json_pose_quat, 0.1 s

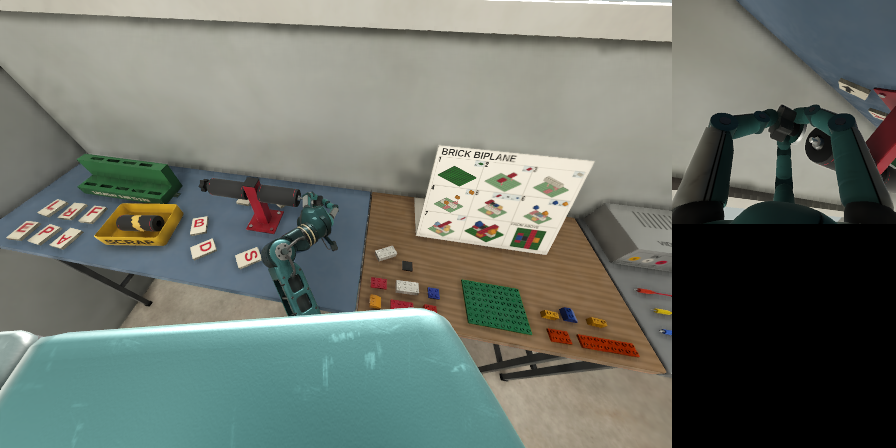R 16 561 144, 10 95 -29, -99 8 -8, 18, tips 0 -16 149, 16 9 150, -15 9 150. Base. Head 86 52. Camera 35 75 653, 4 61 -79, 100 -7 0
{"arm": {"position": [0.016, 0.561, 0.144], "rotation": [0.459, -0.564, 0.574, 0.378], "gripper": 0.018, "thumb": [0.000, -0.016, 0.149], "index": [0.016, 0.009, 0.150], "middle": [-0.015, 0.009, 0.150]}, "base": [0.000, 0.000, 0.000], "head": [1.501, 0.907]}

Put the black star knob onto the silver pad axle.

{"arm": {"position": [0.008, 0.565, 0.146], "rotation": [0.481, -0.508, 0.594, 0.396], "gripper": 0.014, "thumb": [0.000, 0.012, 0.131], "index": [-0.012, -0.014, 0.126], "middle": [0.013, -0.014, 0.126]}, "head": [1.499, 0.907]}
